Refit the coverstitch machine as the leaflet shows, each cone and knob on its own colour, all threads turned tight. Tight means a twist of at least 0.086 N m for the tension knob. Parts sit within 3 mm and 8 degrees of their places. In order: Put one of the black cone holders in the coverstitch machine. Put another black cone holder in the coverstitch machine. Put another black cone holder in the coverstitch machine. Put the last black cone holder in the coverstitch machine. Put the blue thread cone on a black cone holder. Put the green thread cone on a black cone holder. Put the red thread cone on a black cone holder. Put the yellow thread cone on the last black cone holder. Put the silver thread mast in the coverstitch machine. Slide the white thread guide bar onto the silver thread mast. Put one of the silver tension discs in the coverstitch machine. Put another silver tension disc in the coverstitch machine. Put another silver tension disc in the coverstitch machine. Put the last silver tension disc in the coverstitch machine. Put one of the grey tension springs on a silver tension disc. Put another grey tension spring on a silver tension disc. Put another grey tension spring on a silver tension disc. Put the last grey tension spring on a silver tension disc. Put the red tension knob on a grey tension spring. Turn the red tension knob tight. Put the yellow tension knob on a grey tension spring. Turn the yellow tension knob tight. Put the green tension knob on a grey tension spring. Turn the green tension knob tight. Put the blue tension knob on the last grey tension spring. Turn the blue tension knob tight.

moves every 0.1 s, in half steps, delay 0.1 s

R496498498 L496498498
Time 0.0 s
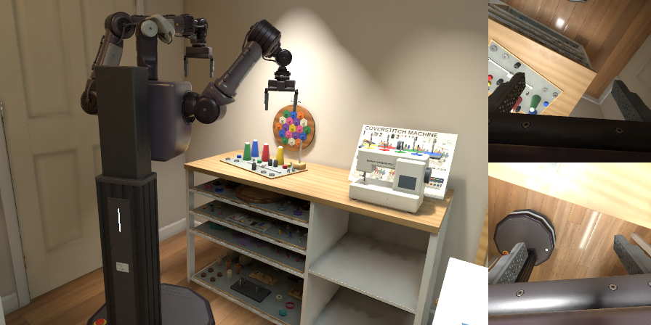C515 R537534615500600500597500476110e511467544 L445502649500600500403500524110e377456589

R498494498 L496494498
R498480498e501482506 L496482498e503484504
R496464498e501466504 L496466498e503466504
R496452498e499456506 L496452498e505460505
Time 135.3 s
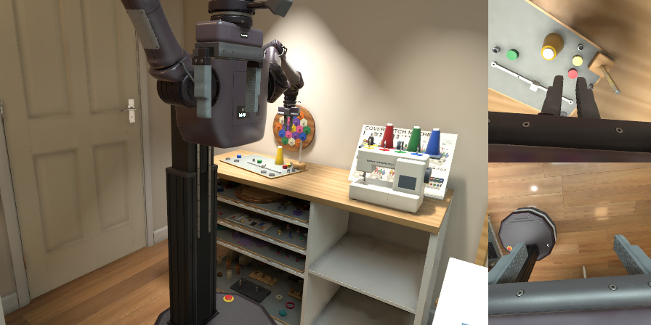C515 R491513385500600500441500419110e435446435 L559570702500600500592500460013e527473634

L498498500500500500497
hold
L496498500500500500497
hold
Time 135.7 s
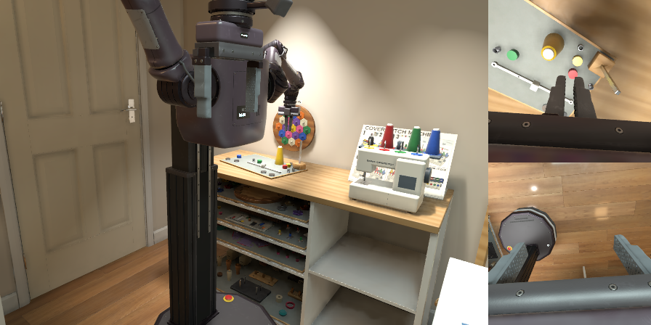C515 R491513385500600500441500419110e435446435 L559569702500600500592500460004e528473634

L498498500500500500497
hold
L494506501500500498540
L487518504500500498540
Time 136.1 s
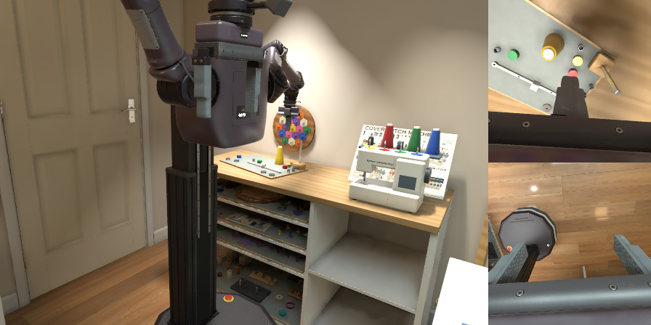C515 R491513385500600500441500419110e435446435 L559570702500600500591500460000e527474634

L480536512500500500540
L474552517500500500540
L471558519500500500540
L474552517500500500540
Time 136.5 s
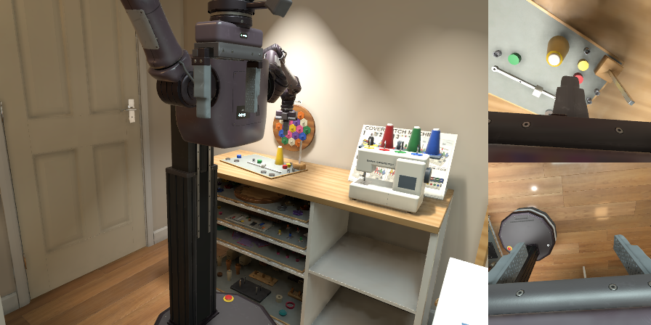C515 R491513385500600500441500419110e435446435 L554579705500600500592500460012e527481637

L478540513502500500528
L483526508
L489512505
hold
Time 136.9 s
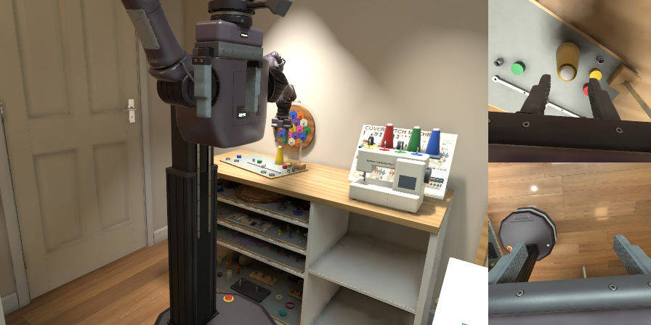C515 R491513385500600500441500419110e435446435 L550588708500600500592500460047e527486638

L498500500
hold
hold
hold
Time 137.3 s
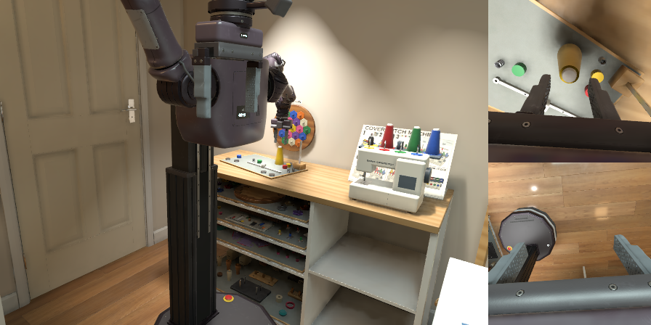C515 R491513385500600500441500419110e435446435 L550588708500600500592500460047e527486638

L498512500
L498528500
L498536500
L498536500
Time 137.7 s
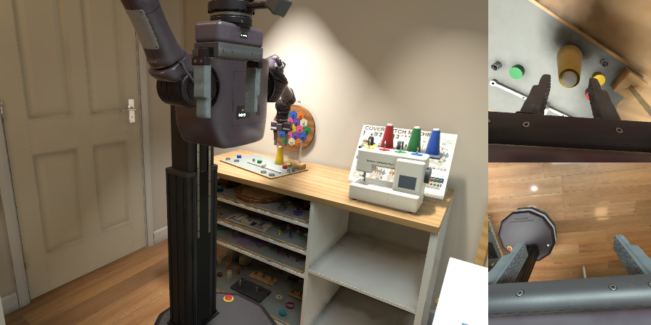C515 R491513385500600500441500419110e435446435 L550593708500600500592500460047e527490639

L498532500
L498524498
L498516500
L496510500
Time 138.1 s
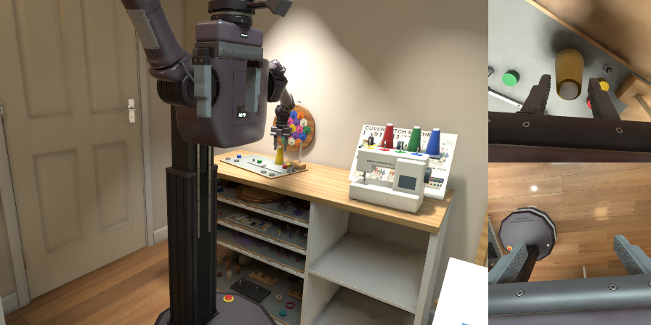C515 R491513385500600500441500419110e435446435 L550600708500600500592500460047e528494640

L498506500
hold
hold
hold
L498498498500500500497
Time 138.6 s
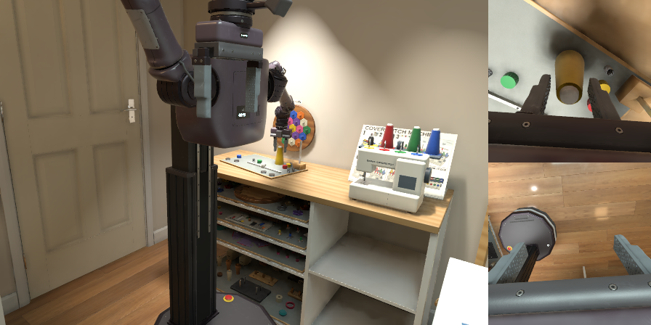C515 R491513385500600500441500419110e435446435 L550600708500600500592500460047e528495640

hold
hold
L496498500500500498497
hold
L498498500500500500497
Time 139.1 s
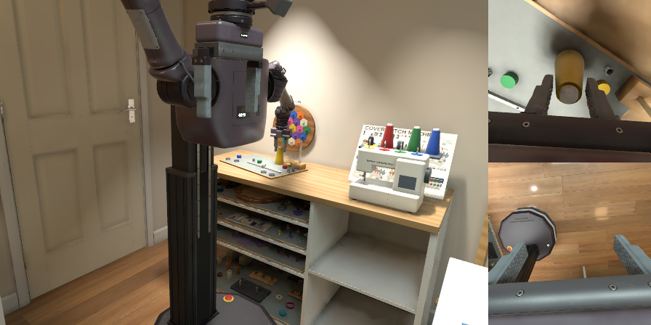C515 R491513385500600500441500419110e435446435 L550600708500600500592500460041e528494640

hold
L498498498500500500497
hold
L498498500500500500497
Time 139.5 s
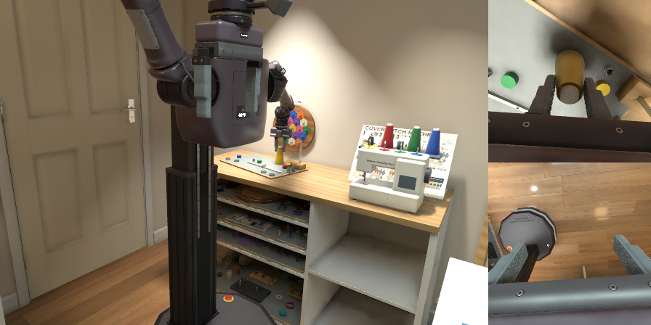C515 R491513385500600500441500419110e435446435 L550600708500600500592500460035e528494640

hold
L498498500500500500497
L498486498
L498468498500500500497
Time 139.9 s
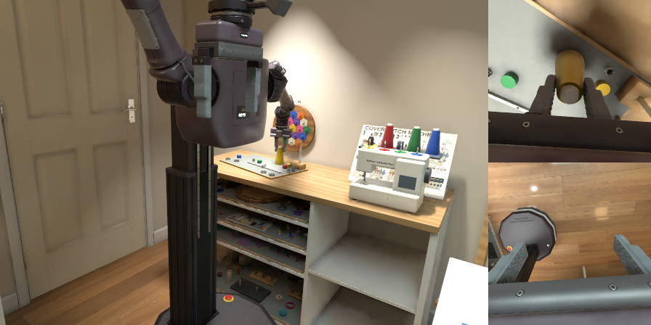C515 R491513385500600500441500419110e435446435 L550599708500600500592500460034e528494640

L498442500
L498414498
L507400493
L520398484
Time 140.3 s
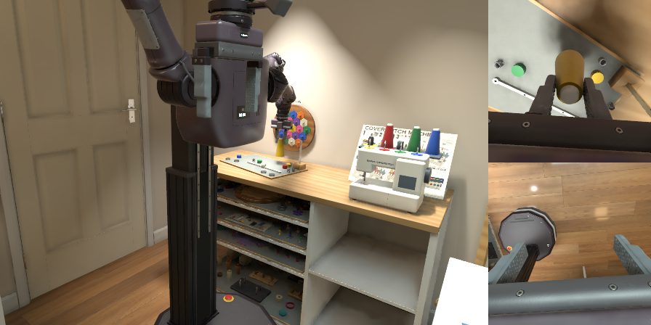C515 R491513385500600500441500419110e435446435 L551582708500600500592500460034e527482637

L535406474
L549416464
L560426457
L568436452
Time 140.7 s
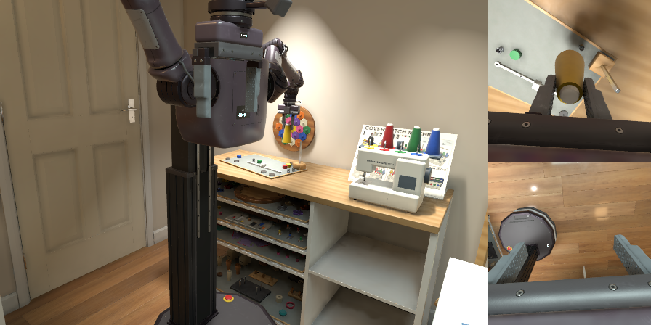C515 R491513385500600500441500419110e435446435 L564562699500600501592501460034e529469631

L573444449e517472480
L573446447
L573448449498500498500
L575450449
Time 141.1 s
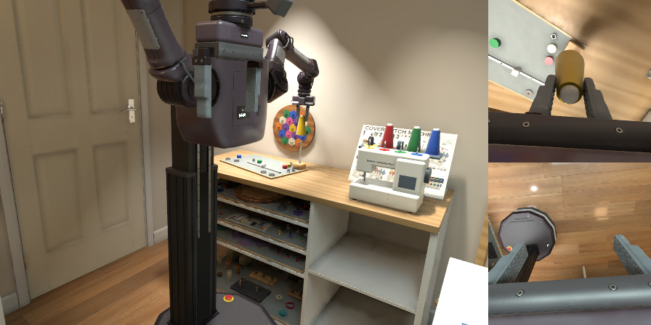C515 R491513385500600500441500419110e435446435 L581550687500600500592500460034e533463626

L575452445
L575456445
L576458443
L574460437
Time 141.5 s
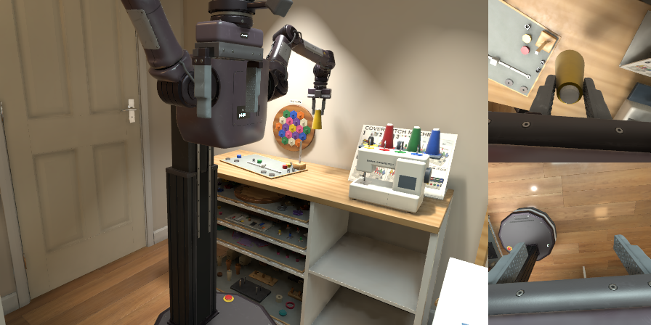C515 R491513385500600500441500419110e435446435 L597542676500600500592500460034e541459621

L567464430
L560468423
L555470416
L553474412
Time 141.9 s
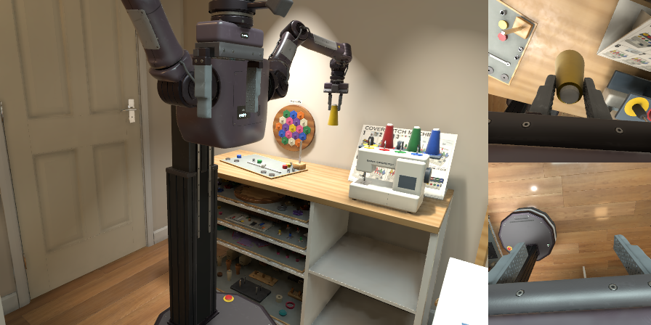C515 R491513385500600500441500419110e435446435 L613534657500600500592500460034e547455615

L553478412
L553482412
L553484412
L553486412
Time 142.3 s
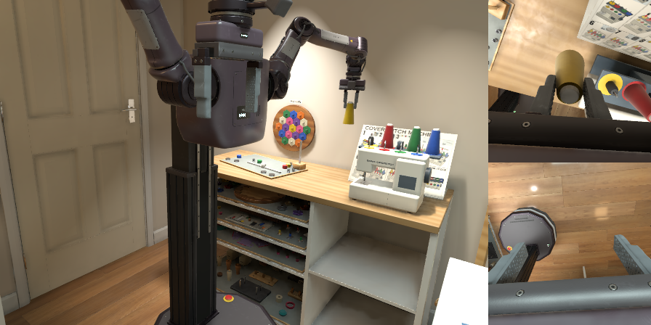C515 R491513385500600500441500419110e435446435 L625531639500600500592500460034e552453610

L553486414
L553488416
L546498425
L534510442
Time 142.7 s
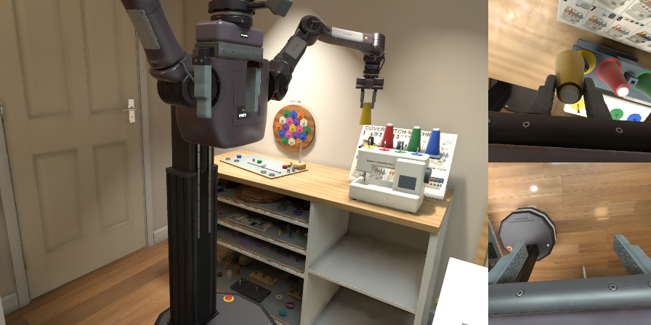C515 R491513385500600500441500419110e435446435 L637530621500600500592500460034e560453603

L519520464
L508524485
L500518496
hold
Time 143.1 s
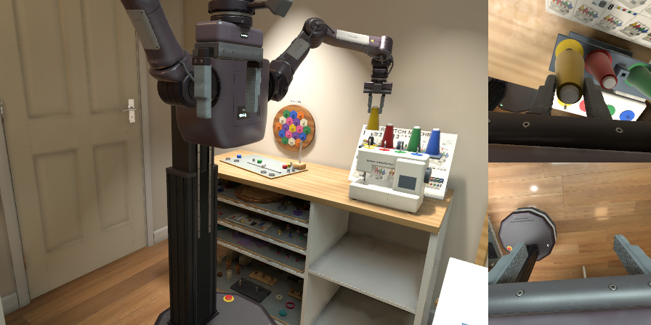C515 R491513385500600500441500419110e434446435 L640535616500600500592500460034e563456603

hold
hold
L496510498
L496522498
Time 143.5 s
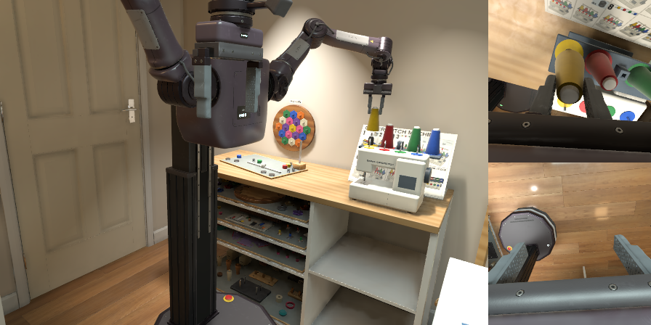C515 R491513385500600500441500419110e435446435 L640537616500600500591500460034e563456604

L496534501
L496540501
L496540500
L498534500
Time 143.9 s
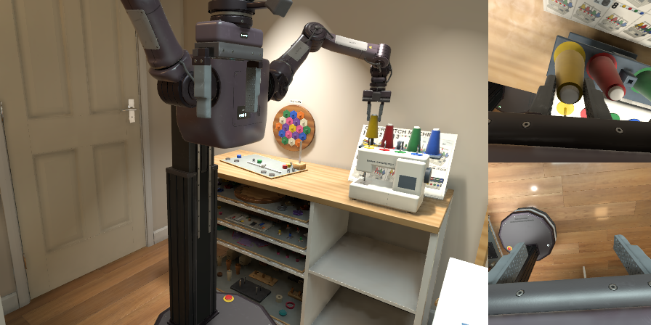C515 R491513385500600500441500419110e435446435 L640546616500600500592500460034e563460607

L496530500
L496522500
L496516500
L498510500
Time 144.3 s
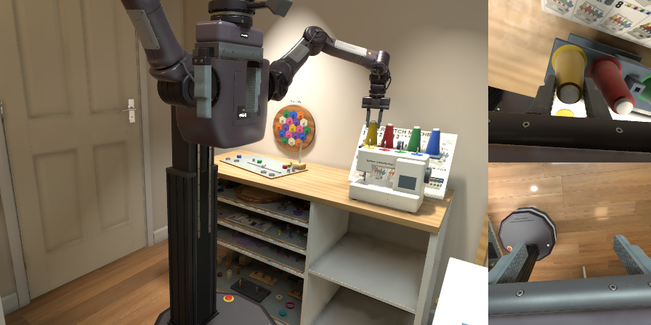C515 R491513385500600500441500419110e435446435 L640550616500600500592500460034e564462610

hold
hold
hold
L496498500502500500513
hold
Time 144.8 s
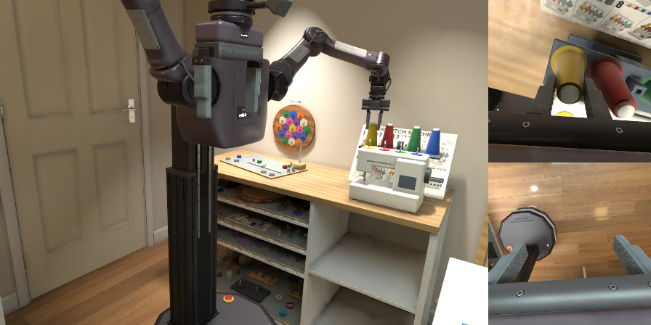C515 R491513385500600500441500419110e435446435 L640551616500600500592500460034e565463609

hold
hold
hold
hold
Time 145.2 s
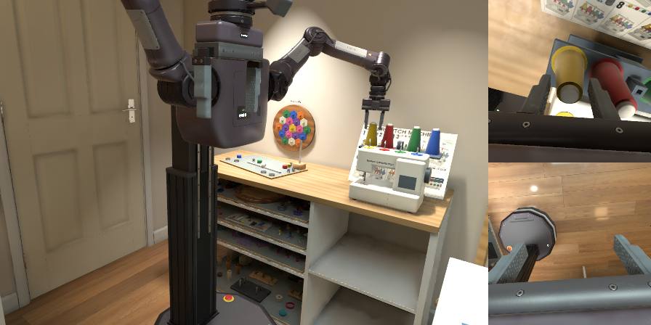C515 R491513385500600500441500419110e435446435 L640551616500600501592500460047e565462609

L496486500
L496466500
L496446501
L493432505
